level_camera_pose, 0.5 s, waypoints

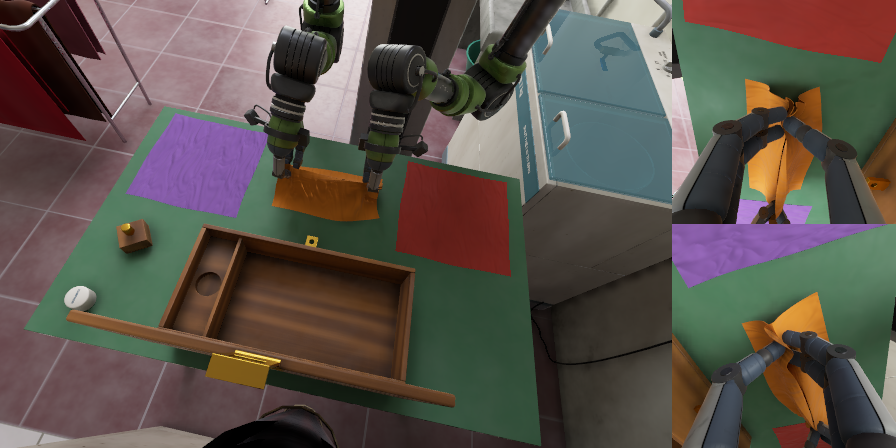R -57 587 442, 0 100 0, 37 0 93, 0, tips 0 -7 145, 12 7 145, -12 6 145. L 121 586 420, 0 100 0, -12 0 -99, 0, tips 0 8 145, 12 -6 145, -12 -6 145. Base. Camera 651, 7 88 47, 100 -8 0
R486647361500600500537500593000t500500500i500500500m500500500 L530647355500600500488500401000t500500500i500500500m500500500 B500500500

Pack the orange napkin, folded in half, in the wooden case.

R490631347498600492532509594000t500501500i500498499m500498499 L534631340499600492484492402000t500498499i500501500m500502499
